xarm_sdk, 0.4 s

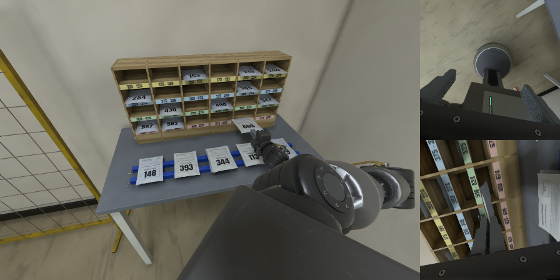R 295 -747 905, 71 -69 -11, -8 8 -99, 3. L 300 119 1289, 0 0 -100, 0 -100 0, 110. Base. Head -57 39. Camera 98 -72 1401, 43 -65 -63, -83 -55 0
right.set_servo_cartesian([294.9, -747.2, 905.3, -96.6, 0.1, -134.1])
right.set_gripper_position(21)
left.set_servo_cartesian([300.2, 118.8, 1288.9, 179.9, 0.0, 0.1])
left.set_gripper_position(850)
base.move(0.0, 0.0, 0.0)
head.move(-56.5, 38.9)

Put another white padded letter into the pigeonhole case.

right.set_servo_cartesian([273.2, -781.2, 906.5, -97.2, 0.2, -134.2])
right.set_gripper_position(0)
left.set_servo_cartesian([300.0, 119.3, 1288.9, 179.9, 0.0, 0.1])
base.move(0.0, -0.1, 0.0)
